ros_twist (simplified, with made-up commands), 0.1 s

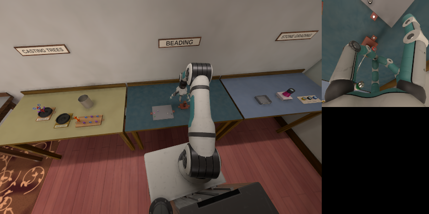R 665 -190 945, 0 0 -100, 90 -43 0, 9, tips 0 -12 131, 89 -29 145, 7 10 132, -8 10 131, -99 -32 141. Camera 14 168 1799, 56 -14 -81, -24 -97 0

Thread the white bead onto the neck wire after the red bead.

twist: {linear: {x: 0.001, y: -0.002, z: -0.043}, angular: {x: 0.00, y: 0.00, z: 0.00}}
gripper: {position: 0.000}
thumb: {thumb_x: 0.000, thumb_y: 0.000, thumb_z: 0.000}
index: {index_x: 0.000, index_y: 0.000, index_z: 0.000}
middle: {middle_x: 0.000, middle_y: 0.000, middle_z: 0.000}
ring: {ring_x: 0.000, ring_y: 0.000, ring_z: 0.000}
little: {little_x: 0.000, little_y: 0.000, little_z: 0.000}
